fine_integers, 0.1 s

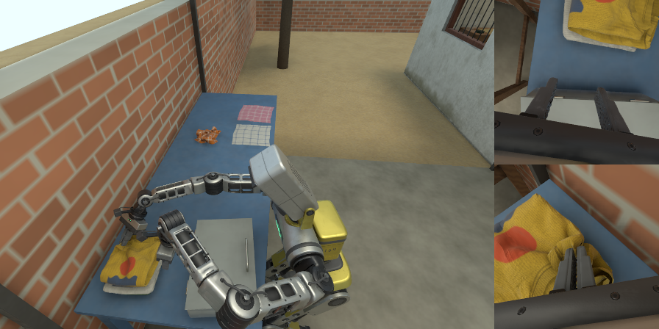R 739 -114 89, 54 45 -71, 69 -72 7, 4. L 509 65 217, 25 -6 -97, -25 -97 0, 54. Base. Camera 298 552 1013, -10 -76 -65, -99 14 -1
73868,-11416,8875,-25092,-10465,-10643,412,50937,6461,21680,30589,-3940,3991,5388,0,0,0

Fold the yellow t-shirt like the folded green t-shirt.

73868,-12797,8587,-25200,-10967,-10620,112,50939,6447,21682,30592,-3939,3991,5388,-6,-2,0
